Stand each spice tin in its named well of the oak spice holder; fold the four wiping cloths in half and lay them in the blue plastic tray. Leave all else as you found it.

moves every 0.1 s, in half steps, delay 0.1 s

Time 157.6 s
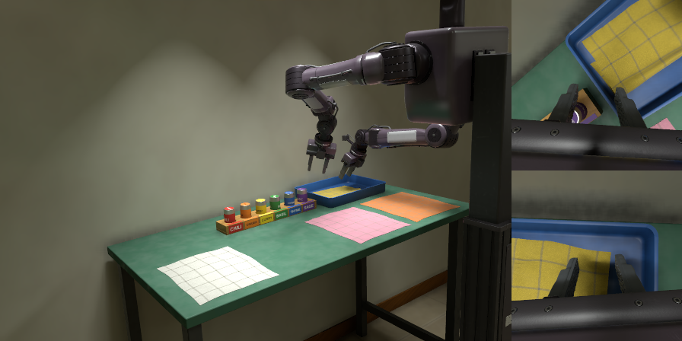C513 R592633761466586539574499567047e664574667 L555613713483591539598521494048e537519624

R497508498 L495528535510480492500
R497508501500500500500 L495530535508482491500
R497508501 L495530535508482491500e523524523
R500508500 L494530534511482491500e525524524
R500508500 L494530534510482492500
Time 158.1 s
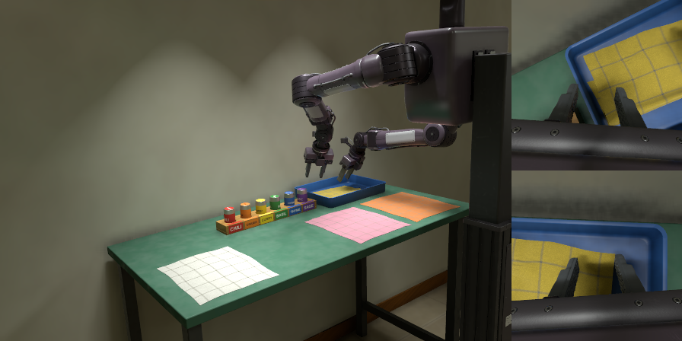C513 R590636761465586538574500568047e663574668 L553622724483589543598512513048e542526629

R498508499 L494530534508480491500
R498508499 L495530535508480491500
R498508499 L494530534510482492500
R500508500 L493530532509484494500
R500506500 L494530527506486494500
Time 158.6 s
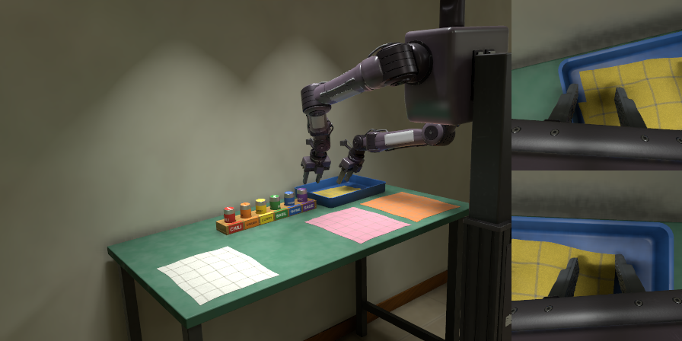C513 R590639762465586538574500568047e663573669 L551631734482586547595503531048e551535635

R498508499 L497528519505492496500
R498508499 L496526509
R498508499 L497524505
R498508499 L498526503500500500500
R500506500 L498524503
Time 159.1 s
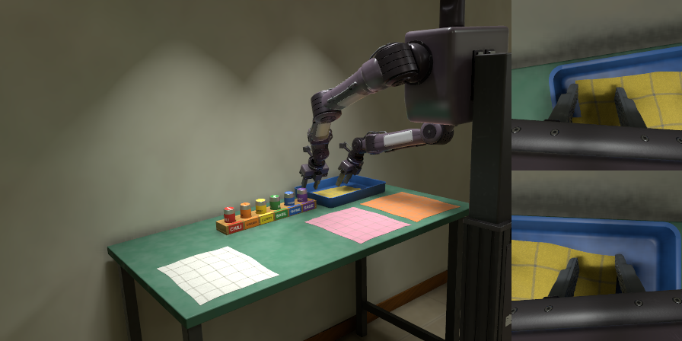C513 R589642762465586538574500568047e662572671 L549640738482586548594500535048e559540639

R500504500 L499520502
R500502500 L500512500
R501502498 L501504498
L501500496
L501498496
